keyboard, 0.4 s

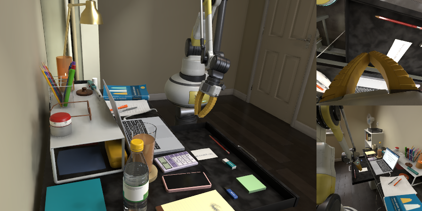R 219 471 1078, -28 95 -12, 67 11 -73, 0. Camera 590, 2 37 93, 100 -5 0

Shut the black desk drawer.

> d91 f30 s16 k4 e12 j2
